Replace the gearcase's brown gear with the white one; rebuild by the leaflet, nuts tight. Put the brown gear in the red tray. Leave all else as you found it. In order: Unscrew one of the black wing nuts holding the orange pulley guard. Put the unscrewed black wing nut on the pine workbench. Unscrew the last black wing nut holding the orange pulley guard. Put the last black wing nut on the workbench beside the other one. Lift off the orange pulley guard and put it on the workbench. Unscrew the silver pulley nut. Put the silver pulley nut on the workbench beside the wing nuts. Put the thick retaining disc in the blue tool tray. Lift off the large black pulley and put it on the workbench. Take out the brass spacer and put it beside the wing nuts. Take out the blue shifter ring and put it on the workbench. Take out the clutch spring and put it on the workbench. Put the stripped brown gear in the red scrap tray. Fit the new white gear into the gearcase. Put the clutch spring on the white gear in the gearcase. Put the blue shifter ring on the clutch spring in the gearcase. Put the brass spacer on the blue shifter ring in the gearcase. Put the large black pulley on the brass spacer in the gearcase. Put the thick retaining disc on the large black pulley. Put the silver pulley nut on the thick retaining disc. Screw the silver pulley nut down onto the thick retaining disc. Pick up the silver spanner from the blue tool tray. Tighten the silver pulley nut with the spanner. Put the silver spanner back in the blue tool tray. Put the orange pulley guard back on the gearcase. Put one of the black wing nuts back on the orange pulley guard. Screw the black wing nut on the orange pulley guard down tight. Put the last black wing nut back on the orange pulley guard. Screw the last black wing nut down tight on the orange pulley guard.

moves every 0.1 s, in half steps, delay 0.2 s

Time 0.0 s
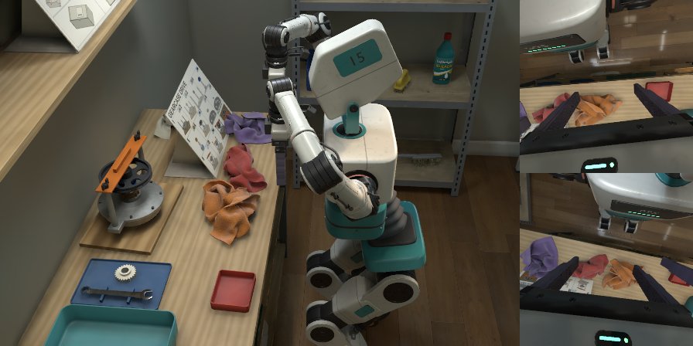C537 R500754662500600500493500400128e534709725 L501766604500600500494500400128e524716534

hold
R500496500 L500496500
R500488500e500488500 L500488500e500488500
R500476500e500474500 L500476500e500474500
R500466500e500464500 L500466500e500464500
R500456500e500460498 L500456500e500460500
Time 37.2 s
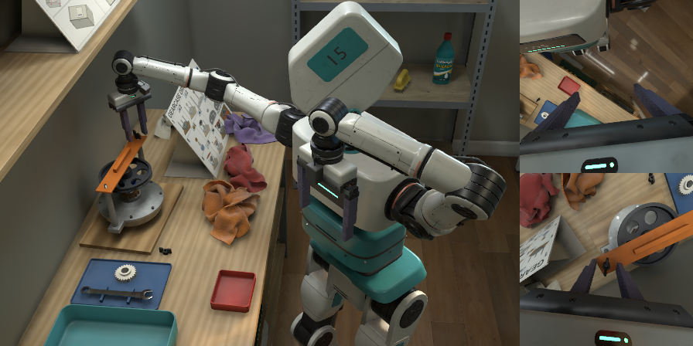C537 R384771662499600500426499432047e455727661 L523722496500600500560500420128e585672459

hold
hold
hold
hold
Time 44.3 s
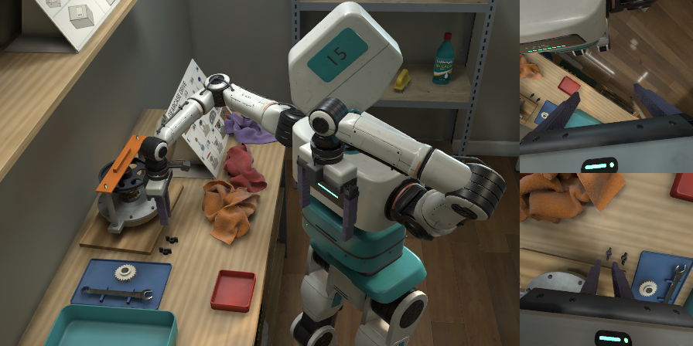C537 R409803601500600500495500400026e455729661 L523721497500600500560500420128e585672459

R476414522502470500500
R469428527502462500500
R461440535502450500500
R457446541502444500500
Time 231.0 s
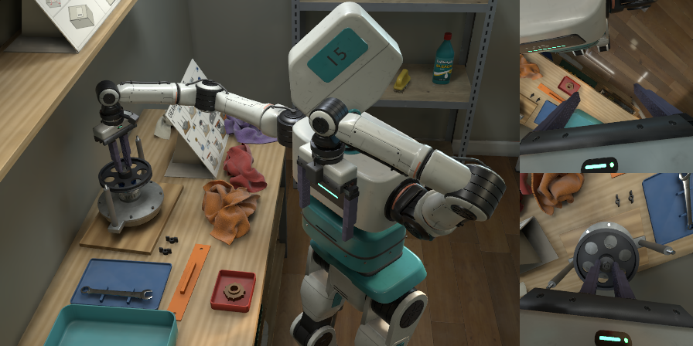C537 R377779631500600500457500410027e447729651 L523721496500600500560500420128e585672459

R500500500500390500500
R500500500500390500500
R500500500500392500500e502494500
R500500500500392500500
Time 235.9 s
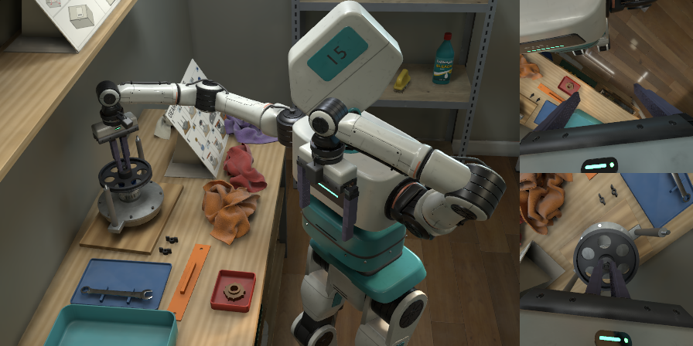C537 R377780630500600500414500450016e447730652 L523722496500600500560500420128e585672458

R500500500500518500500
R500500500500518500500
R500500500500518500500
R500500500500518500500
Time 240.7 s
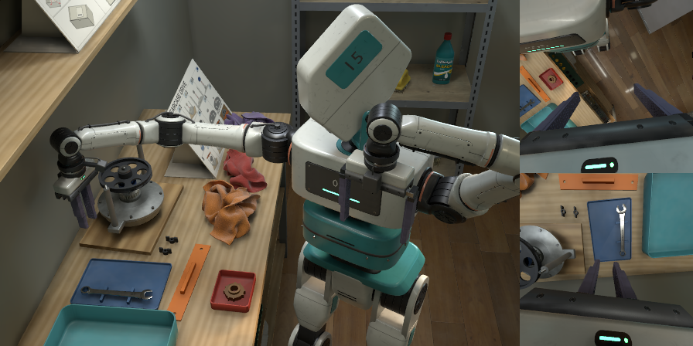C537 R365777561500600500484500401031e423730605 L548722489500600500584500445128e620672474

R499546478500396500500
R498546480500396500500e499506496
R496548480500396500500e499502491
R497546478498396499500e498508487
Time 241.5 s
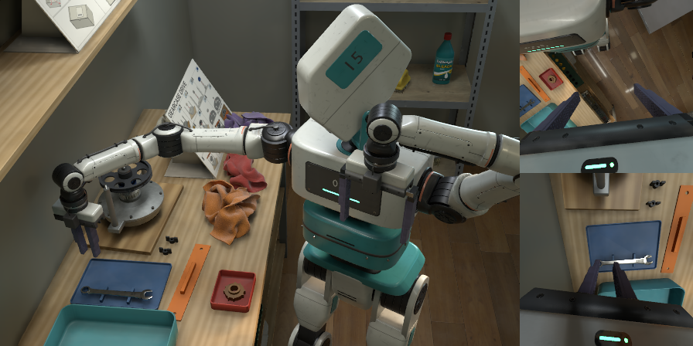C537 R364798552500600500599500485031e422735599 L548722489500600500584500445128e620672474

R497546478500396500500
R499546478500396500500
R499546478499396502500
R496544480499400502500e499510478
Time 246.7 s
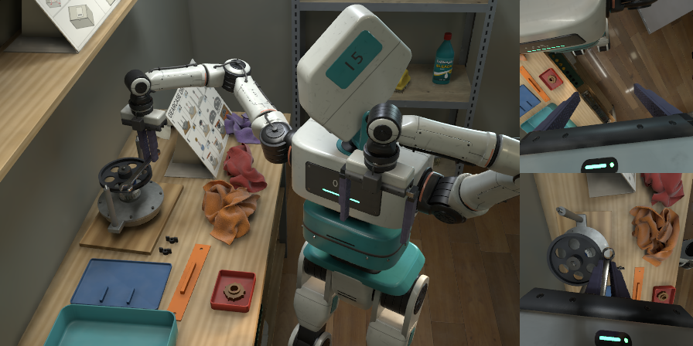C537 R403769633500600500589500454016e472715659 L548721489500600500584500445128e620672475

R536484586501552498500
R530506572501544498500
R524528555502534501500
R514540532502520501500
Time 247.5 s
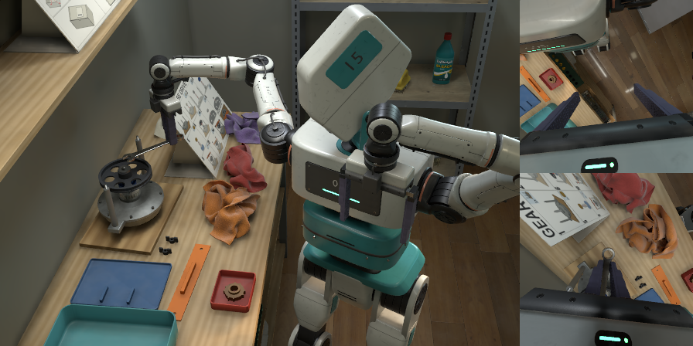C537 R412774656501600500556500417016e486716663 L548721489500600500584500445128e620672475

hold
hold
R500500500
R502502501499500502500
R506506500499502502500
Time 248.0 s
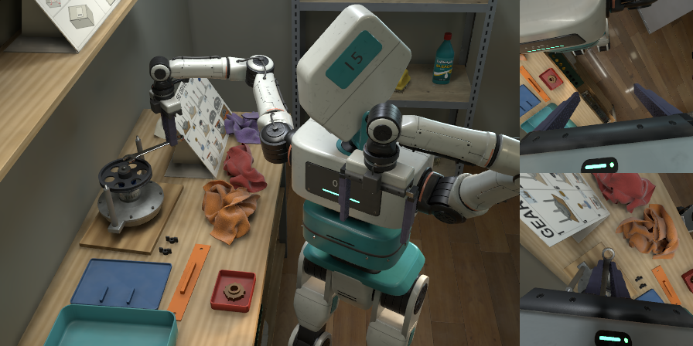C537 R413774656501600500557500418016e486716663 L548722489500600500584500445128e620672475

R508506501
R509506503
R509506503500502500500
R508506501
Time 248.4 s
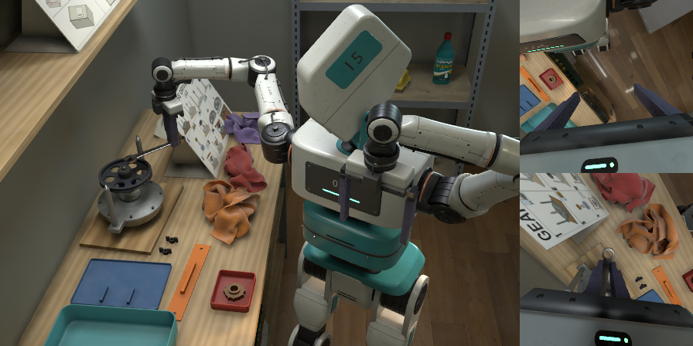C537 R414776657500600500556500417016e489717663 L548722489500600500584500445128e620672475

R506506500499502502500
R508506503
R508508503500502500500
R504510499
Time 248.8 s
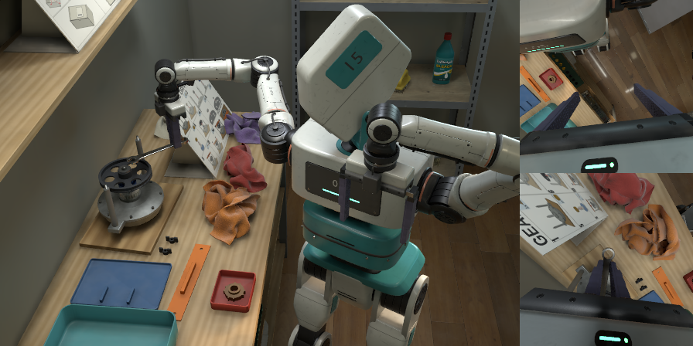C537 R416778657499600500554500416016e491718664 L548722489500600500584500445128e620672475

R501510498
R500508500
R499508497
R496508494
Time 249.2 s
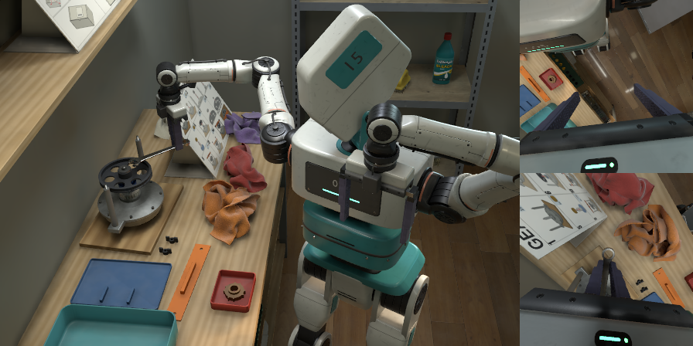C537 R416780657500600500554500416016e491718664 L548722489500600500584500445128e620672475

R492504493
R492500493
R494498492
R494500492
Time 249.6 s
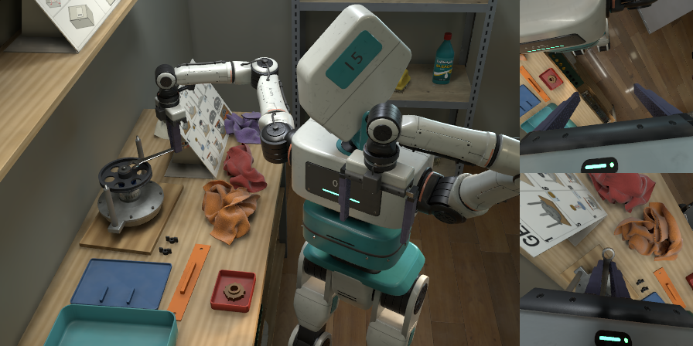C537 R415781656500600500554500416016e490719664 L548722489500600500584500445128e620672475

R492500491
R489500488
R486500487
R498500499500500500500
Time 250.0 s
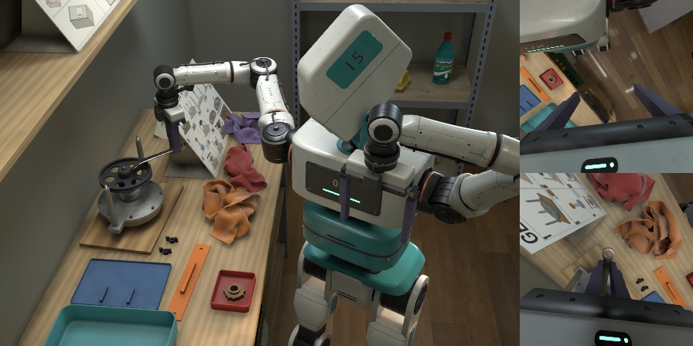C537 R415781655501600501553500415016e489718664 L548721489500600500584500445128e620672474

hold
R496500499497500503500
hold
R496498499499500502500
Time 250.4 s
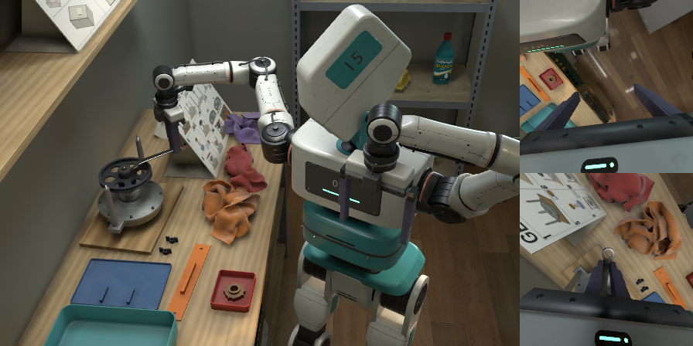C537 R415781655501600501553500415016e489718663 L548722489500600500584500445128e620672475

hold
R496500499499500502500
R497500497
R498498493497504503500
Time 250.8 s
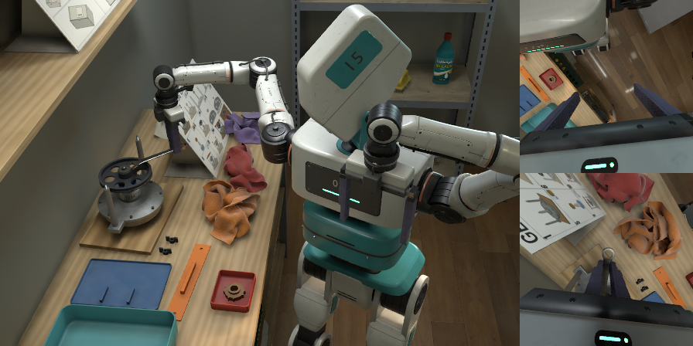C537 R415781655501600501554500416016e489718664 L548721489500600500584500445128e620672475

R501498490499506504500
R501498490499506504500
R501498490499506502500
R501498490497506501500
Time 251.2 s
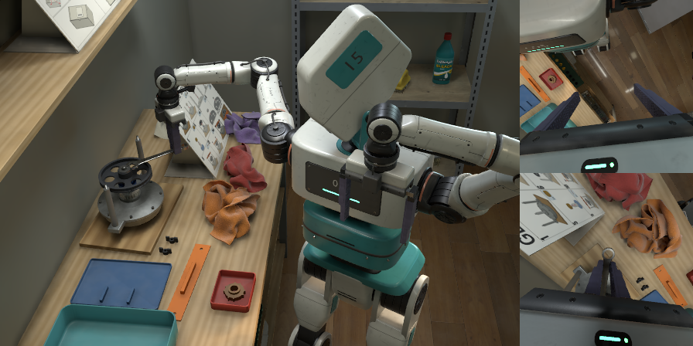C537 R416781654500600500551500414016e490718664 L548721489500600500584500445128e620672475

R499498491
R492500491
R489500490
R486500487
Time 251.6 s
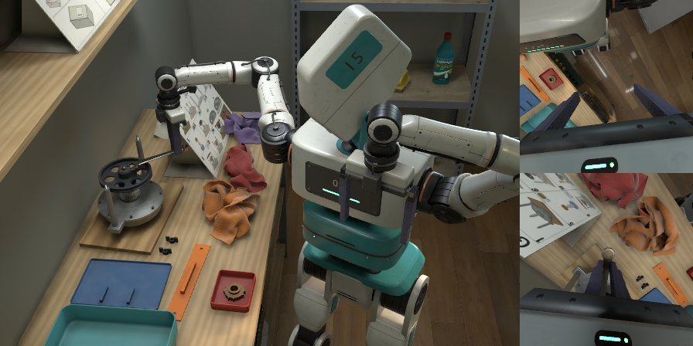C537 R416781652500600500548500412016e490718664 L548721489500600500584500445128e619672474

R482500483
R498500499499500502500
R496500501
hold
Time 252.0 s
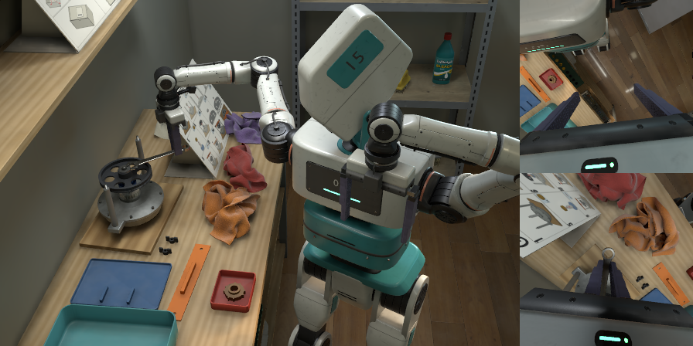C537 R416781652501600500548500412016e490718664 L548721489500600500584500445128e620672475

hold
hold
R496498499
R496498499499498504500
R494498500499496504500
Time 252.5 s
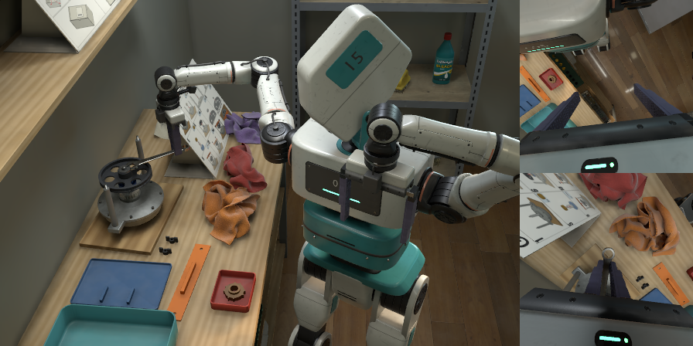C537 R416781652501600500548500412016e490718664 L548721489500600500584500445128e620672475

R490498503499494504500
R490498503499494504500
R490498503499494504500
R490498505499494504500
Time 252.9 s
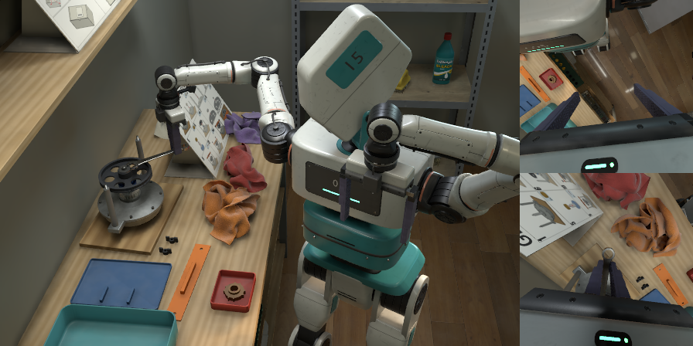C537 R416781654500600500551500414016e490718664 L548721489500600500584500445128e620672475

R490498503499494502500
R491500497
R488500492
R486500487
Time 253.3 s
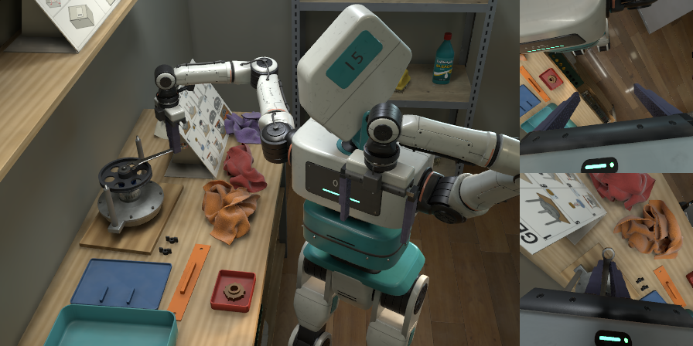C537 R415781655499600500554500416016e490718664 L548721489500600500584500445128e620672474

R482500483
R498500499500500500500
R496500501497498503500
hold
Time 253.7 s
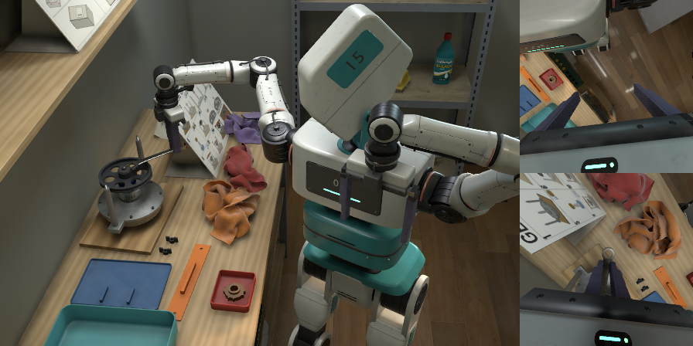C537 R415781655500600501553501415016e489718663 L548721490500600500584500445128e620672475

hold
hold
R497498497
hold
R494498498499498504500
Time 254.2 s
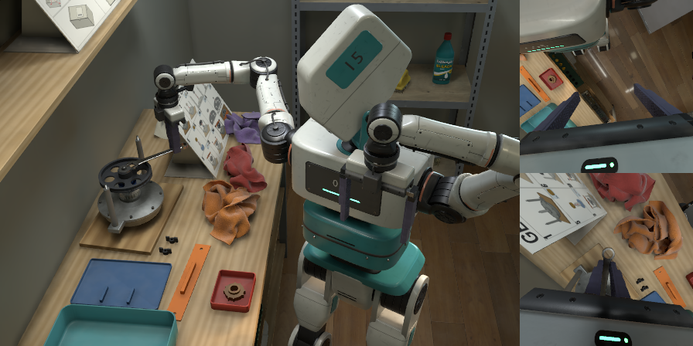C537 R415781655500600500554500416016e489718664 L548721489500600500584500445128e620672475

R491498501497496503500
R490498503497494503500
R490500505499494502500
R490500503499494502500
R490498503499494502500
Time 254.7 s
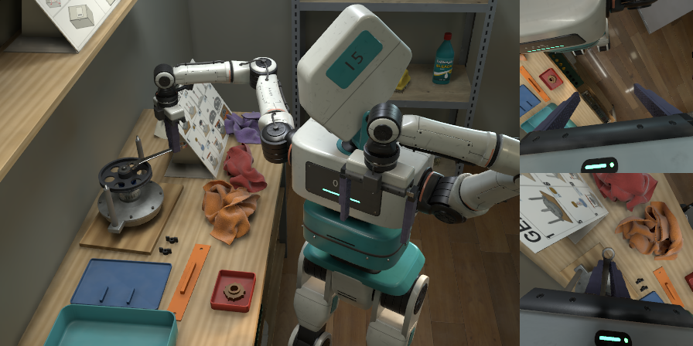C537 R414781656499600499557500418016e489719664 L548721489500600500584500445128e620672475

R490498499
R488500492499498502500
R486500487
R484500484
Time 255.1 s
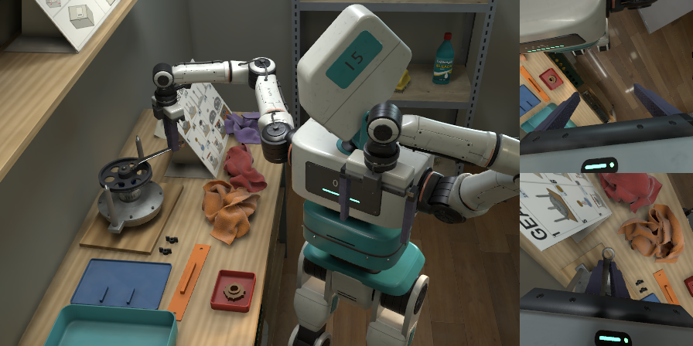C537 R413781657500600499559500420016e488719664 L548721489500600500584500445128e620672474

R498500499500500500500
R496500499499498504500
hold
R495498496497500501500
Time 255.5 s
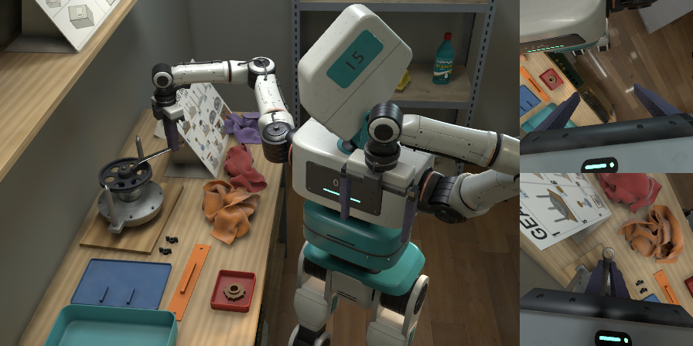C537 R413781657500600500559500420016e488718663 L548721489500600500584500445128e620672475

hold
R497500497
hold
R496498499499500504500
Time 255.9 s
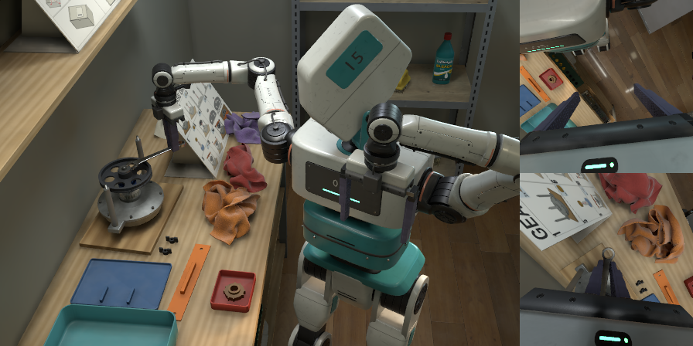C537 R413781657500600500560500420016e488718663 L548721489500600500584500445128e620672475

R497498501
R499498502499504502500
R498498499499506502500
R499500497499506502500
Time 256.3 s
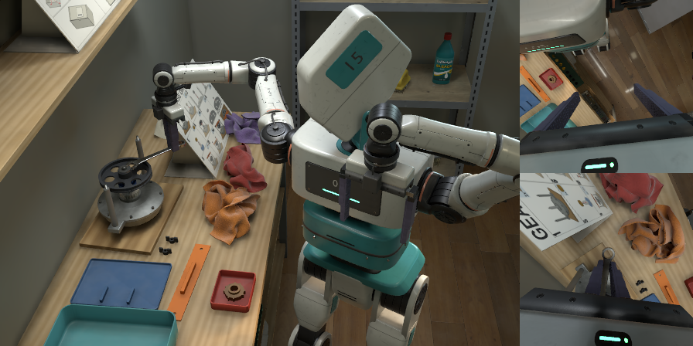C537 R413781657499600499560500420016e488719664 L548721489500600500584500445128e620672475

R501500498500506500500
R499500497500504500500
R494500492500502500500
R492498491
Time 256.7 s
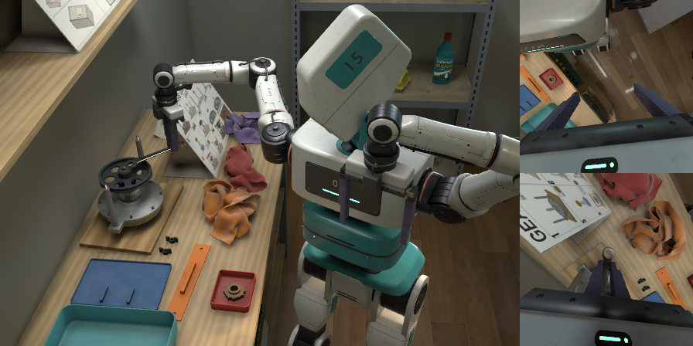C537 R413781657499600499556500417016e488719664 L548721489500600500584500445128e620672475

R492498491
R492500491
R492500491
R492500491
